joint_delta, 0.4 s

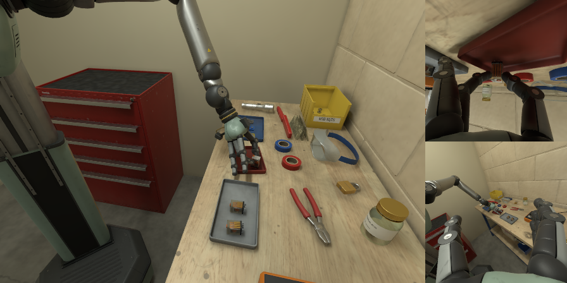R joints 62 37 -37 83 -69 45 147, 575 -51 455, -14 99 -7, 97 13 -19, 126, tips 0 -75 145, 23 74 147, 0 74 147, -23 74 147. L joints 36 97 -93 100 7 -15 14, 415 645 41, 62 20 -76, -32 95 -1, 16, tips 0 19 145, 23 -85 143, 0 -15 146, -23 -85 143. Torso joints 893. Camera 800 240 463, -70 45 -55, 54 84 -1

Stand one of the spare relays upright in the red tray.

R501500500499500500500500 L499499500498501504496502t500501500i500499500m500499500r500499500
